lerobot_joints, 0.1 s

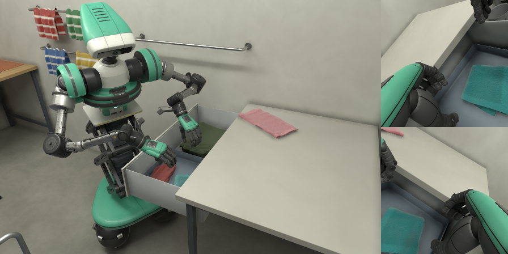R joints 50 31 -47 106 48 -56 19, 543 18 223, 5 33 -94, 79 57 24, 53, tips 15 13 124, 21 81 125, 4 81 125, -13 82 122, -28 84 109. L joints 32 61 -38 136 23 -78 61, 462 191 205, 10 0 -99, -99 -2 -10, 54, tips 15 -12 124, 21 -81 125, 4 -81 125, -13 -81 122, -28 -83 110. Torso joints 181. Base. Camera 1454 -457 976, -72 48 -50, 57 82 -4
{"right_j1.pos": 49.8, "right_j2.pos": 30.5, "right_j3.pos": -46.6, "right_j4.pos": 106.1, "right_j5.pos": 48.0, "right_j6.pos": -56.1, "right_j7.pos": 18.7, "right_grip.pos": 56, "right_thumb_x.pos": 14.8, "right_thumb_y.pos": 12.7, "right_thumb_z.pos": 124.2, "right_index_x.pos": 21.3, "right_index_y.pos": 81.0, "right_index_z.pos": 125.1, "right_middle_x.pos": 3.6, "right_middle_y.pos": 81.2, "right_middle_z.pos": 125.0, "right_ring_x.pos": -12.9, "right_ring_y.pos": 81.5, "right_ring_z.pos": 121.5, "right_little_x.pos": -28.0, "right_little_y.pos": 83.5, "right_little_z.pos": 109.4, "left_j1.pos": 32.1, "left_j2.pos": 60.8, "left_j3.pos": -38.3, "left_j4.pos": 136.3, "left_j5.pos": 23.5, "left_j6.pos": -77.7, "left_j7.pos": 60.5, "left_grip.pos": 56, "left_thumb_x.pos": 15.2, "left_thumb_y.pos": -12.1, "left_thumb_z.pos": 124.3, "left_index_x.pos": 21.0, "left_index_y.pos": -81.3, "left_index_z.pos": 124.9, "left_middle_x.pos": 3.8, "left_middle_y.pos": -81.1, "left_middle_z.pos": 125.2, "left_ring_x.pos": -13.0, "left_ring_y.pos": -81.3, "left_ring_z.pos": 121.8, "left_little_x.pos": -27.7, "left_little_y.pos": -83.3, "left_little_z.pos": 109.6, "t1.pos": 181.0, "forward.pos": 0.0, "left.pos": 0.0, "turn_left.pos": 0.0}

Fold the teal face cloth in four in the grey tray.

{"right_j1.pos": 49.8, "right_j2.pos": 30.2, "right_j3.pos": -46.8, "right_j4.pos": 106.0, "right_j5.pos": 47.7, "right_j6.pos": -56.1, "right_j7.pos": 18.9, "right_grip.pos": 58, "right_thumb_x.pos": 14.9, "right_thumb_y.pos": 10.6, "right_thumb_z.pos": 124.2, "right_index_x.pos": 21.3, "right_index_y.pos": 83.0, "right_index_z.pos": 125.1, "right_middle_x.pos": 3.6, "right_middle_y.pos": 82.8, "right_middle_z.pos": 125.0, "right_ring_x.pos": -12.9, "right_ring_y.pos": 83.6, "right_ring_z.pos": 121.5, "right_little_x.pos": -27.5, "right_little_y.pos": 85.5, "right_little_z.pos": 109.4, "left_j1.pos": 32.8, "left_j2.pos": 60.8, "left_j3.pos": -37.9, "left_j4.pos": 136.1, "left_j5.pos": 24.5, "left_j6.pos": -77.8, "left_j7.pos": 59.9, "left_grip.pos": 57, "left_thumb_x.pos": 15.5, "left_thumb_y.pos": -12.0, "left_thumb_z.pos": 124.3, "left_index_x.pos": 21.0, "left_index_y.pos": -81.5, "left_index_z.pos": 125.0, "left_middle_x.pos": 3.8, "left_middle_y.pos": -81.5, "left_middle_z.pos": 125.3, "left_ring_x.pos": -13.0, "left_ring_y.pos": -81.4, "left_ring_z.pos": 121.8, "left_little_x.pos": -27.7, "left_little_y.pos": -83.3, "left_little_z.pos": 109.7, "t1.pos": 181.0, "forward.pos": 0.1, "left.pos": -0.2, "turn_left.pos": 0.0}
